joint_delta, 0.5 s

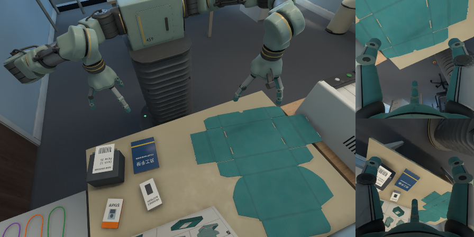R joints 93 57 -70 122 -129 139 105, 395 -275 213, 0 0 -100, 0 100 0, 142, tips 0 -82 147, 71 41 147, -71 41 147. L joints 111 31 -105 72 -109 112 -87, 588 223 225, 0 0 -100, 0 -100 0, 142, tips 0 82 147, 71 -41 147, -71 -41 147. Torso joints 289. Base. Camera 923 -170 704, -57 15 -81, 35 93 -7

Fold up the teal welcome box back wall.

R499505500500501498497500 L501497500500500501502500 B514623501
